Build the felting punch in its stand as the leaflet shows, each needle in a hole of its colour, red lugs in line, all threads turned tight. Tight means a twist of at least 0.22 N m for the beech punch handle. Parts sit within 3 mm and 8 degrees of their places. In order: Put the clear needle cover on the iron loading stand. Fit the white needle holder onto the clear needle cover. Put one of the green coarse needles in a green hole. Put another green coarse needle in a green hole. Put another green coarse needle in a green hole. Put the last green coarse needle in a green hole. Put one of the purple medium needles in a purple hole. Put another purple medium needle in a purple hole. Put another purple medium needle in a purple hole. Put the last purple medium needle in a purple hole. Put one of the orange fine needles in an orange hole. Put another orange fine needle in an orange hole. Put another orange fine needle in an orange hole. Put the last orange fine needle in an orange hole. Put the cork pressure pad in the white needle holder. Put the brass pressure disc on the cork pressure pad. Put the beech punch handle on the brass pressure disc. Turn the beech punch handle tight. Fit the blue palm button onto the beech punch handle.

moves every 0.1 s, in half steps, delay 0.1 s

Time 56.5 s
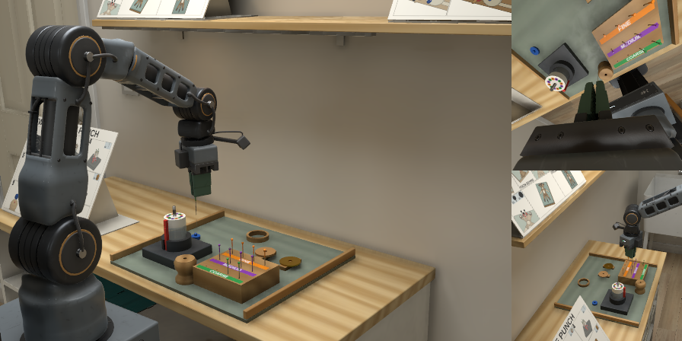C517 R465607572500600500534499406004e424526506

R449494583502552501500
R467510556502534501500
R483526528502518501500
R495520509
hold
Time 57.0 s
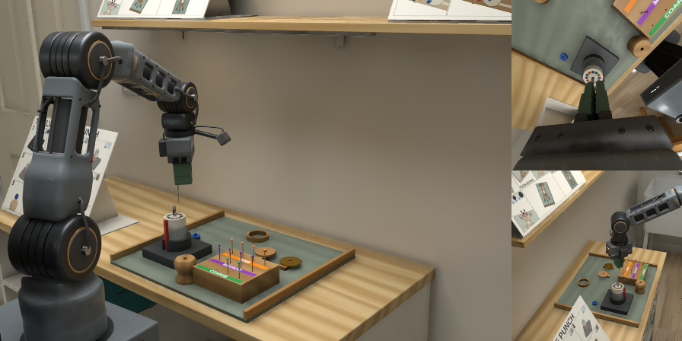C517 R455609587500600500501500400004e425529514

R500502500
hold
hold
R503504500
R503506500
R503508500
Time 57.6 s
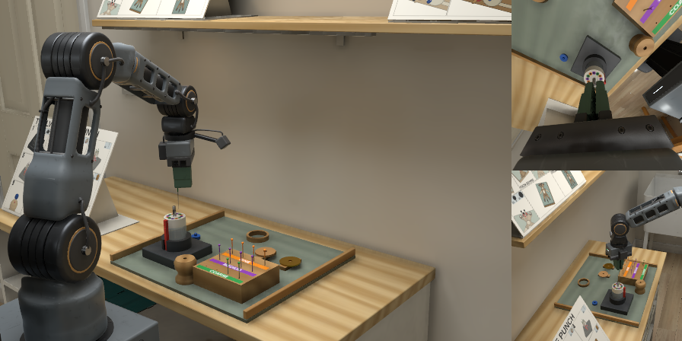C517 R455610587500600500501500400004e426529514

R502510501
hold
R500502500
hold
hold
R500518500
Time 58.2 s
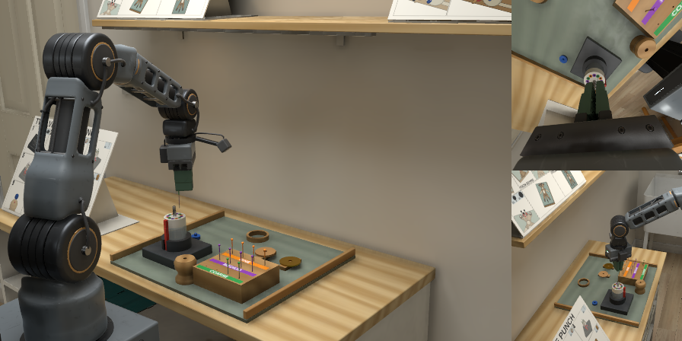C517 R456611587500600500501500400004e426529515

R498540499
R497556500
R499562502
R499556502
R500540500500500500512
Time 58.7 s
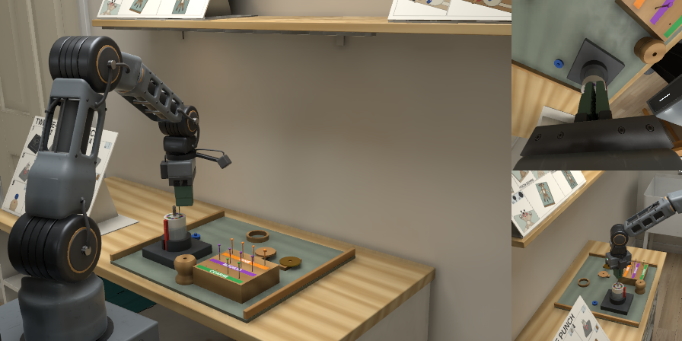C517 R455624587500600500501500400004e428532520

R498520499
R498508499
R500502500
hold
hold
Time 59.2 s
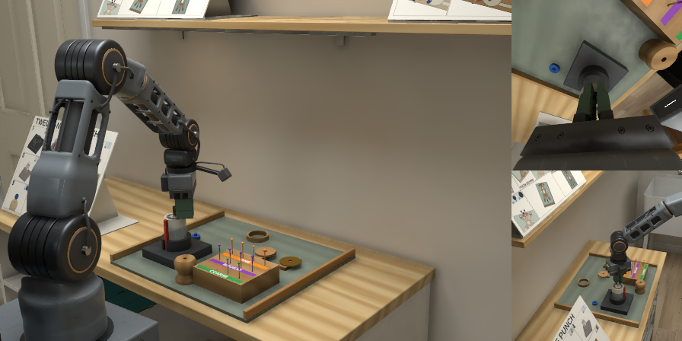C517 R455628587500600500501500400015e428532521

R500500500
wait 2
R500478500
R504460495500498500500
R519462472500486500500
R537478445500474500500
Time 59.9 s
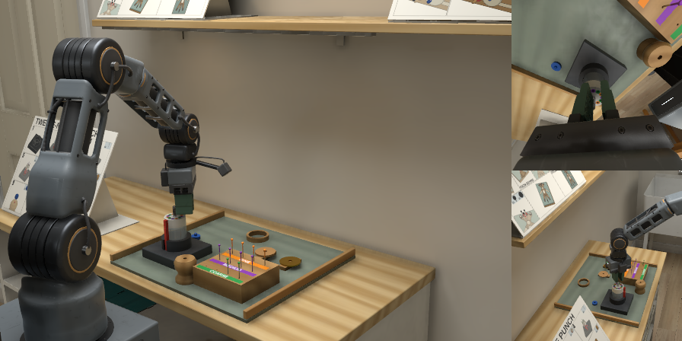C517 R456623586500600500503500400016e428530517

R547496427500466500500
R550508421498462499500
R553516421498460499500
R553516421498460499500
R553516421498460499500
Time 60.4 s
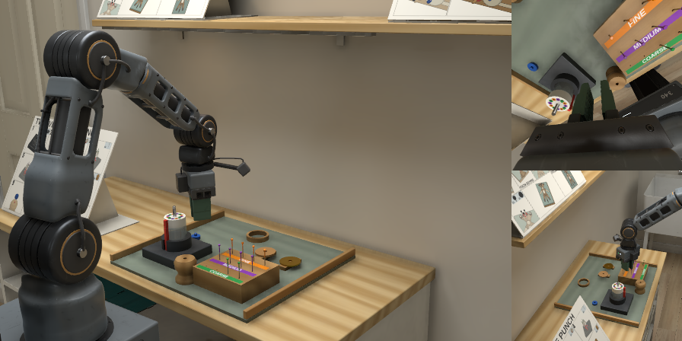C517 R469623566500600500536500407016e429527507

R551516420498460499500
R551516423500460500500
R547518427500460500500
R533522450498464499500
R518524473498474499500
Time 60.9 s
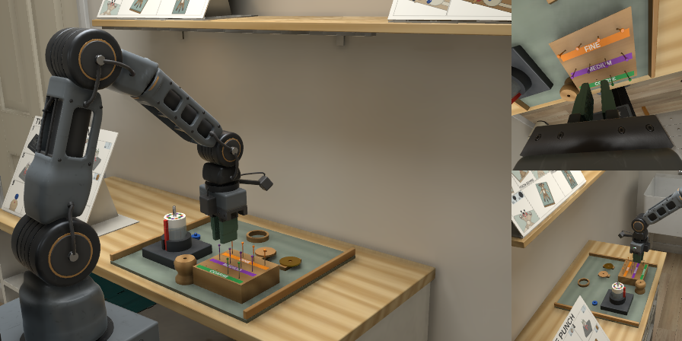C517 R482628546499600501568501427016e432527502

R508516491498486499500
hold
R500500500
hold
R500504500
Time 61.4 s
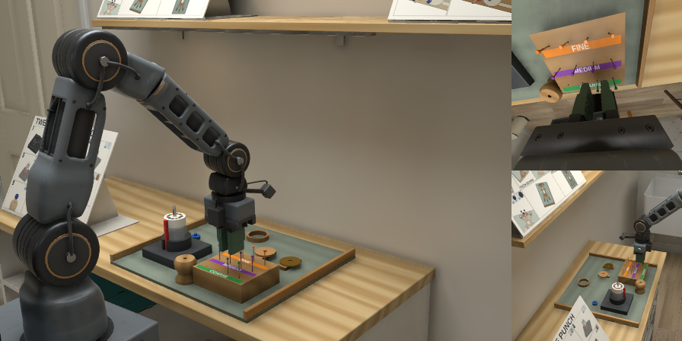C517 R484631544500600500575500434016e433527503

R500516500
R500528503500500500484
R500522503
R500510500
hold
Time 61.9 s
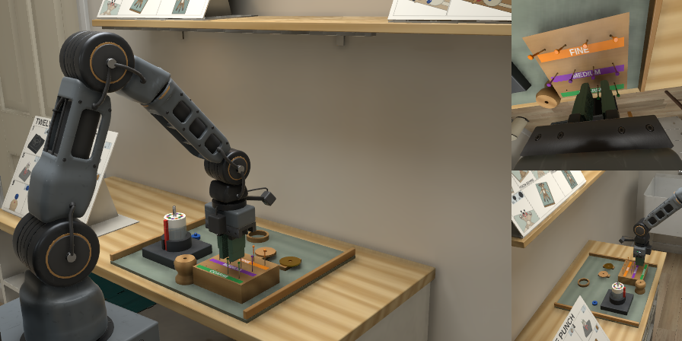C517 R484635544500600500575500434013e435528505

hold
hold
hold
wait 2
R502474501
R502442501
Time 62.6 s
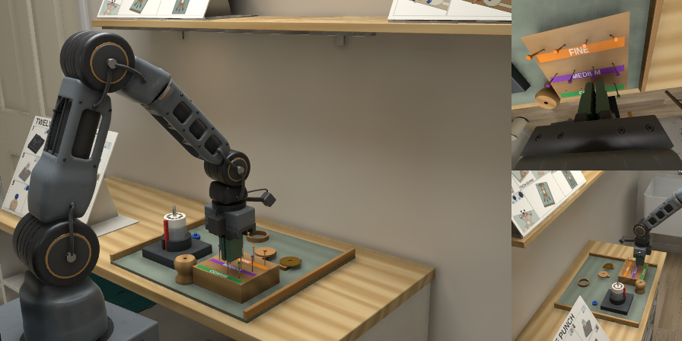C517 R484633544500600500575500434004e434528504

R499416502
R493404508
R480412535
R463432563
R452460583
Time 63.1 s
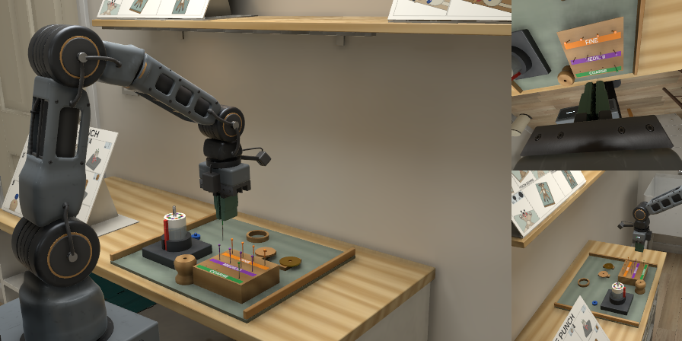C517 R480611551500600500575500434004e425525498

R447482592
R444492595
R444492597
R444492597
R444494597
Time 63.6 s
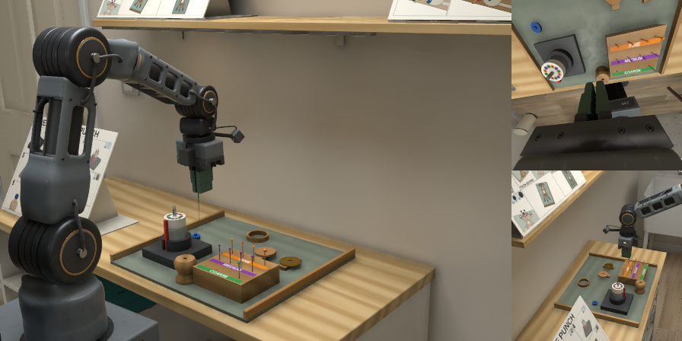C517 R465606576501600500575499434004e426527508

R444494595
R448496587
R464512559
R482526532
R494520513
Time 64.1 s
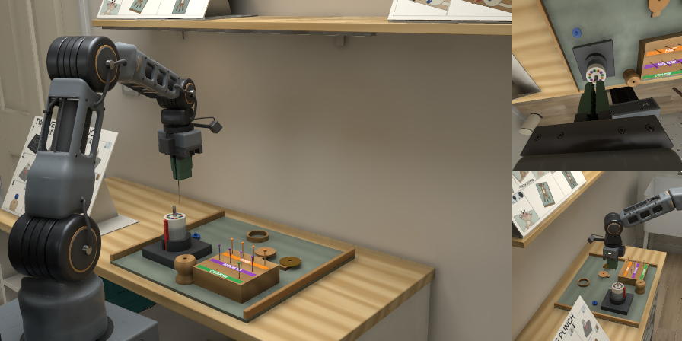C517 R454608595500600500575499434004e426531520

hold
hold
hold
R501502498
R503506500
R504508501
